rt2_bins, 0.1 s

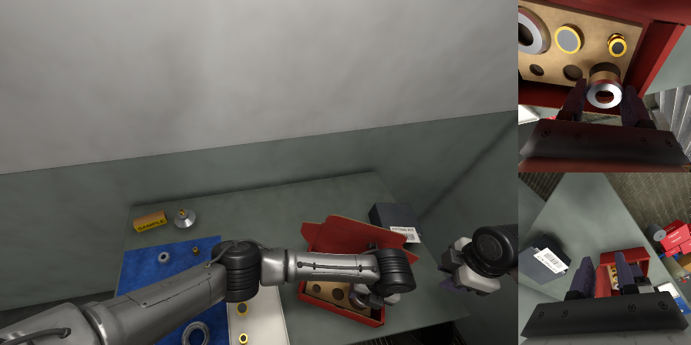R 635 -189 184, 0 0 -100, -96 -30 0, 30. L 532 -64 72, -1 0 -100, 30 -95 -1, 51. Base. Camera 222 47 768, 52 40 -76, 61 -79 0

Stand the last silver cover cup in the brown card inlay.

0 128 128 128 128 128 128 173 128 128 124 128 128 128 148 128 128 128
